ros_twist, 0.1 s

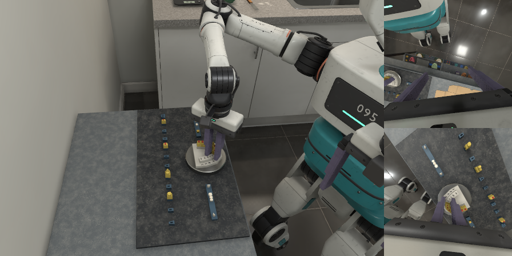R 384 -230 922, -1 0 -100, 45 -89 0, 19. L 322 137 1094, 0 0 -100, 0 100 0, 128. Camera 746 226 1584, -38 -61 -70, -86 51 3

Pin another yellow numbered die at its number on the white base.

right_twist: {linear: {x: -0.002, y: 0.001, z: 0.051}, angular: {x: 0.00, y: 0.00, z: 0.00}}
right_gripper: {position: 0.019}
left_twist: {linear: {x: 0.000, y: 0.000, z: 0.000}, angular: {x: 0.00, y: 0.00, z: 0.00}}
left_gripper: {position: 0.128}
